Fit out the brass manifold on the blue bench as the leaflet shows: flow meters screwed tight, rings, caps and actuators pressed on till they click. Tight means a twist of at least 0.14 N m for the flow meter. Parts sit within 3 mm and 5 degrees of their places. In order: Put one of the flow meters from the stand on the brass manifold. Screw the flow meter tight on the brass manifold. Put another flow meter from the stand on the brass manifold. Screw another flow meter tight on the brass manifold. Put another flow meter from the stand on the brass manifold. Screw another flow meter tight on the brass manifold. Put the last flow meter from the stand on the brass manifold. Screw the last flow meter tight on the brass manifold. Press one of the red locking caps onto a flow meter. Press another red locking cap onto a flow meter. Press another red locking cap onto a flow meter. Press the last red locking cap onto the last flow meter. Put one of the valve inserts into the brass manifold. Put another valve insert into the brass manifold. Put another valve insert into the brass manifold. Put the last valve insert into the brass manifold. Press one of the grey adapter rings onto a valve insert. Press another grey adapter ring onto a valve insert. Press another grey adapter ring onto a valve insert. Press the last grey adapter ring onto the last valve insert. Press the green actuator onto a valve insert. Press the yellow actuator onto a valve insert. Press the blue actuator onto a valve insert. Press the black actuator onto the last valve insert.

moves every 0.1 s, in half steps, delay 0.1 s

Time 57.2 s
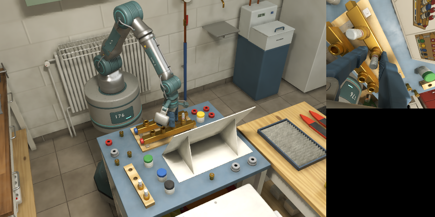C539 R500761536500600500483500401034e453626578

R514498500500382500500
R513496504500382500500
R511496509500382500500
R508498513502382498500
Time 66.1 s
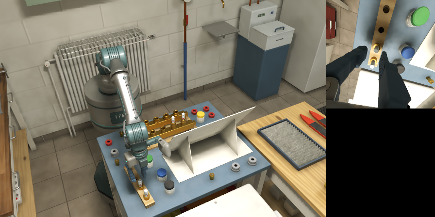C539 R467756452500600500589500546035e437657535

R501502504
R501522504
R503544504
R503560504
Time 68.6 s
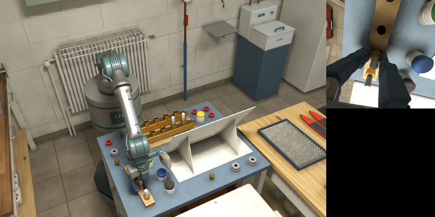C539 R467775452500600500589500546026e439666531

R501474504
R499450504500496500500
R497444510500480500500
R494456519500464500500
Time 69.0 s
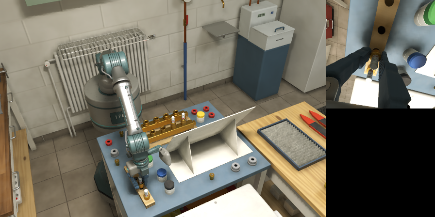C539 R467768452500600500586500551026e438661533

R494466527502446502500
R492472533502432502500
R492478543502420502500
R491478552502414502500
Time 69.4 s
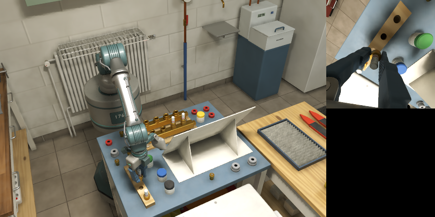C539 R465762459499600500551500586026e437652538

R492474562500410500500
R495468569500410500500
R501464583502410500500
R509462594502408502500
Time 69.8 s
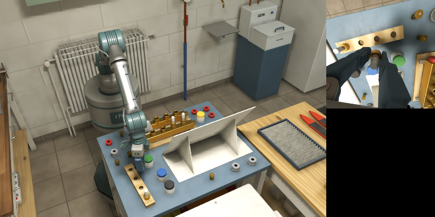C539 R464756474500600499486501599026e435639548

R520462604502408502500
R531464613502410500500
R540472618502410500500
R544478617502410502500
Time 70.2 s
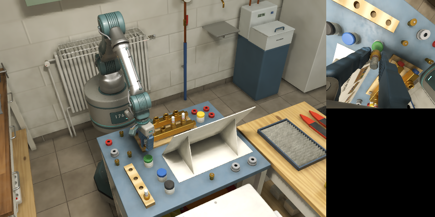C539 R470749497500600498426501568026e436626565

R548486613504410501500
R546490605504410499500
R543496595504412499500
R536502586502416500500
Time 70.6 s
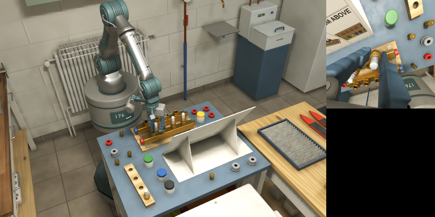C539 R479748520499600499400500506026e438620577

R529510569502426500500
R521516554502440498500
R515522534502460498500
R507526521502478500500
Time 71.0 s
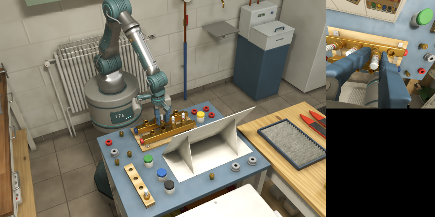C539 R484752532500600500408500462026e441619581

R501516510500490500500
R499504504
hold
hold
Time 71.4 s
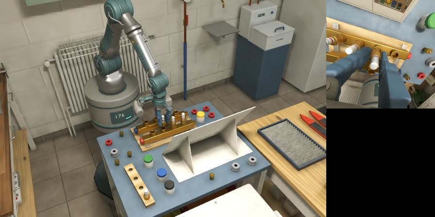C539 R485754533500600500409500458026e442620581

hold
hold
R498498500
R496498499
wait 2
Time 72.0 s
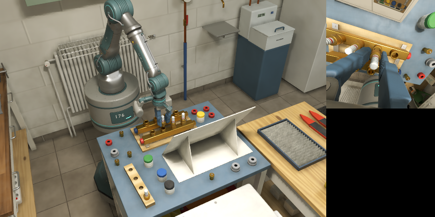C539 R485754532500600500409500458026e442620581

hold
R498512500
R498526500
R496530501
